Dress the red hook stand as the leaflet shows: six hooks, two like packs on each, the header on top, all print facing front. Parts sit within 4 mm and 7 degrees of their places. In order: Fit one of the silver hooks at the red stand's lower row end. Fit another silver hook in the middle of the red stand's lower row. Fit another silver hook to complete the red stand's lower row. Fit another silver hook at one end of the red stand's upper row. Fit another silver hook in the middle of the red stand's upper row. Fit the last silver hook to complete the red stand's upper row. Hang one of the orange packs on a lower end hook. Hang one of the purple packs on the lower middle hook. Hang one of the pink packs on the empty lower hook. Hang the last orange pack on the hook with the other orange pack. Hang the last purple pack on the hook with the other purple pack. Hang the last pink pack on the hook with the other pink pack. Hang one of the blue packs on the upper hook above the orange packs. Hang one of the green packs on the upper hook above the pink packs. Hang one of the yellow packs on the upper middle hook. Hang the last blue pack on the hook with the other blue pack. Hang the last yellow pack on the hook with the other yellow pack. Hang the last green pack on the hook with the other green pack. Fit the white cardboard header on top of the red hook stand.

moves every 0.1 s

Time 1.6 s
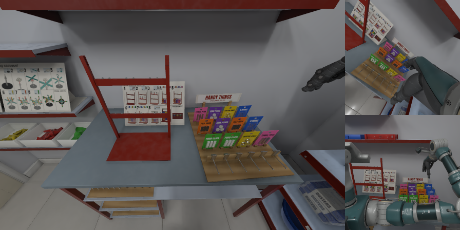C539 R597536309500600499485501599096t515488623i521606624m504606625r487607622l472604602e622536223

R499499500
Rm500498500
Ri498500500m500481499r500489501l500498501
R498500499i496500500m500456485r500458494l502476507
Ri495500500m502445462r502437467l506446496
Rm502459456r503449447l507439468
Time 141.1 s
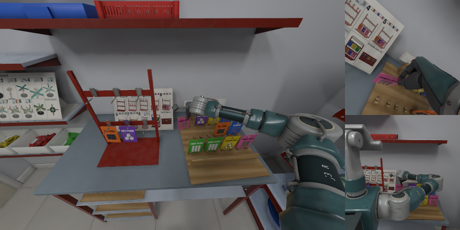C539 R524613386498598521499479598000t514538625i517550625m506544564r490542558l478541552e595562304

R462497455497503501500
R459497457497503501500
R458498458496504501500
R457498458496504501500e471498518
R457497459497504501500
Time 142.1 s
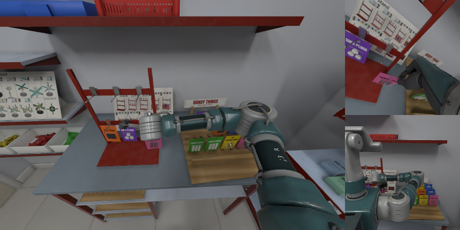C539 R481609345496599513512487598000t514538625i517550625m506544564r490542558l478541552e564561320

R463498501
R479499511
R492500514
R499500509
hold
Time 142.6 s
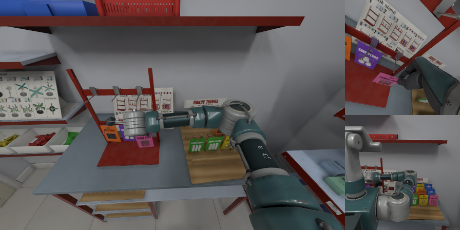C539 R472609349497599512512488599000t514538625i517550625m506544564r490542558l478541552e554562322

hold
hold
hold
hold
hold
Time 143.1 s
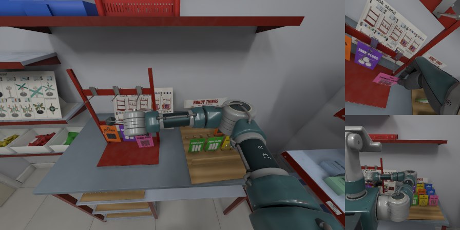C539 R472609349497599512512488599000t514538625i517550625m506544564r490542558l478541552e554562322

R500500503498501501500e502497499
R500500508497501502500
R499500512497501501500
R499501514
R498499517
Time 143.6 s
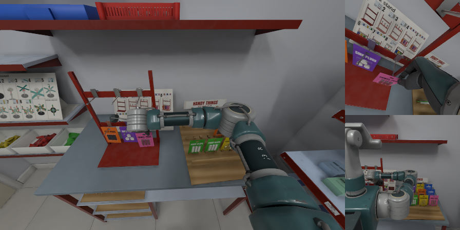C539 R472611354496600508513492599000t514538625i517550625m506544564r490542558l478541552e555564322

R498500519
R498501521
R498502522
R498502518
R499502512
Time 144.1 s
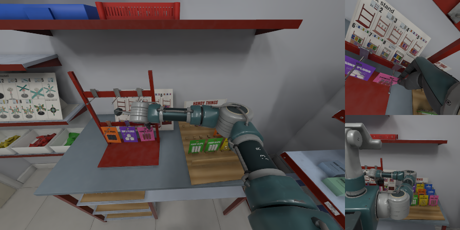C539 R471612365496600508513492599000t514538625i517550625m506544564r490542558l478541552e553564322

R499501505
R500500505
R500500504499500500500
hold
hold
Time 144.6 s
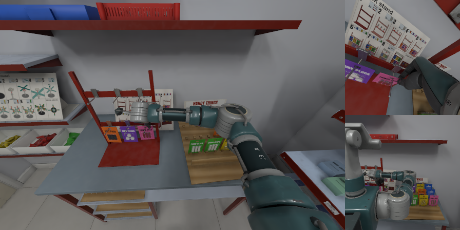C539 R471613367495599511514490598000t514538625i517550625m506544564r490542558l478541552e553565323

hold
hold
hold
hold
R500499501498499500500
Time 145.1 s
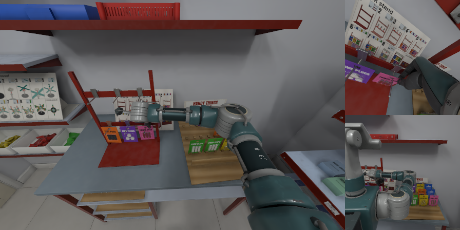C539 R471613367496599510514491599000t514538625i517550625m506544564r490542558l478541552e553565322

R501498502498498499500
R501498502498498499500
hold
hold
hold
